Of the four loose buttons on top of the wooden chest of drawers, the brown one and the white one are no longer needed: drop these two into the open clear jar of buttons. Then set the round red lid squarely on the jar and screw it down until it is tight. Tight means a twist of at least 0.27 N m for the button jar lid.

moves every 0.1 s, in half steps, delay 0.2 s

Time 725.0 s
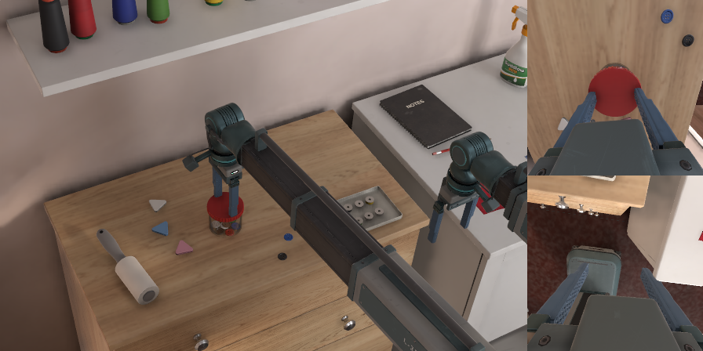C543 R603844567500600501587500550080e615781545 L478844583500600500548500413058e492781563

L496500502502508501500
hold
hold
R497498501
R498488499e500490500 L496490502e502490497
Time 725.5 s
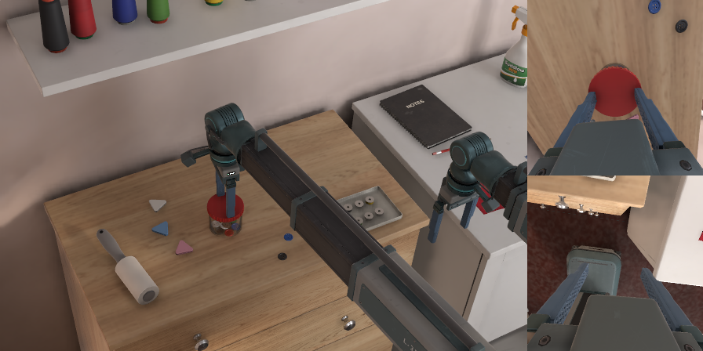C543 R603844567500600501587500550080e615781545 L478844583501600500535500406058e492781563

R498472499e500474500 L496474502e502474497
R501456498e500460500 L500456500e502460497
R501452498e500454500 L504450498e504454498
R501460498e500462500 L504458498e503462499
R501476498e500480500 L501476498e501480498
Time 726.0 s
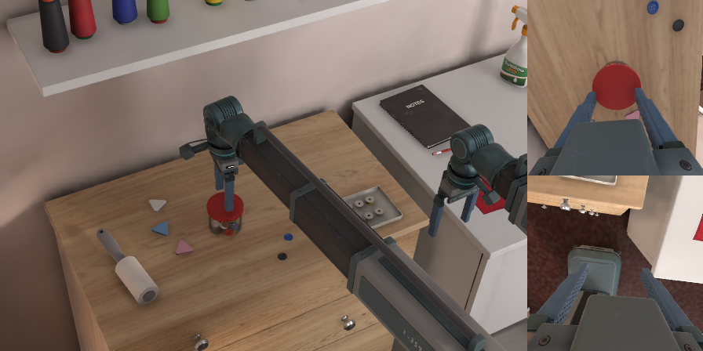C543 R602838567500600501587500550080e615776544 L477838584500600501534500406058e492776563

hold
hold
hold
hold
L515496479500500500522
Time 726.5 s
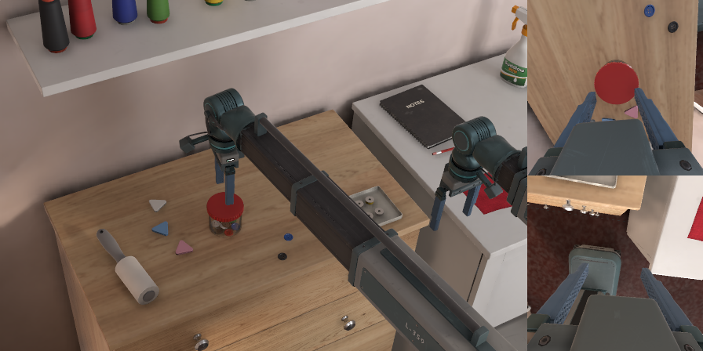C543 R602834567500600501587500550080e615771544 L477834584500600501534501406058e493771562

L530496457
L546496434
L558496418
L563496409
L562496411
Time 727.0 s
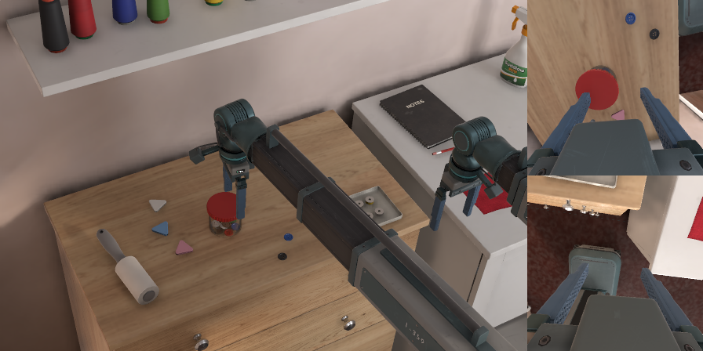C543 R602834567500600501587500550080e615771544 L485834573500600501534501406080e498771554

L549498429
L537498450
L518498474
L506498490
R501498498 L501498498
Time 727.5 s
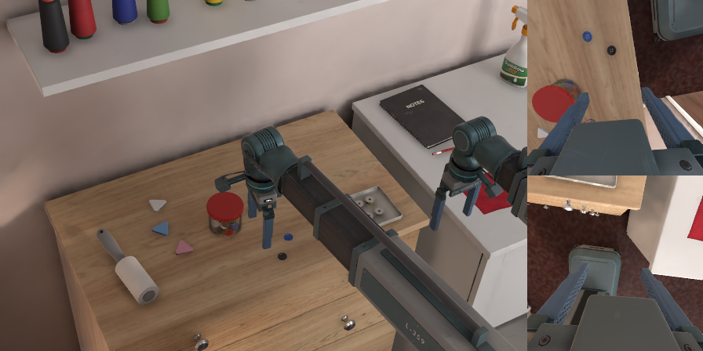C543 R602834567500600501587500550080e615771545 L498834555500600501534501406080e512771534

hold
hold
hold
hold
hold
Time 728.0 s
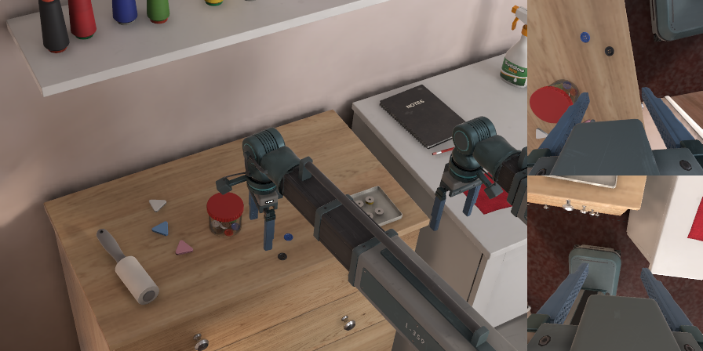C543 R602834567500600501587500550080e615771544 L498834554500600501534501406080e513771533

hold
hold
hold
hold
hold
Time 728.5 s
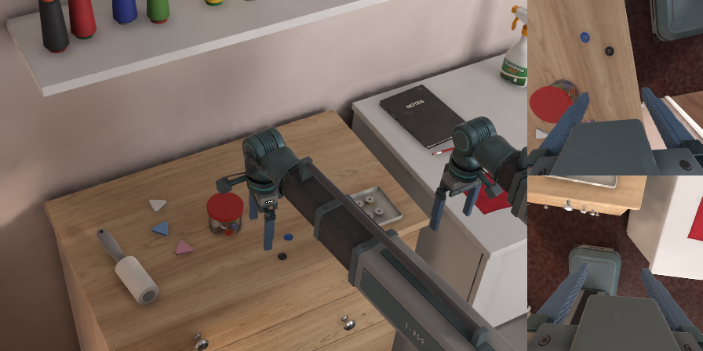C543 R602834567500600501587500550080e615771544 L498834554500600501534501406080e513771533

done
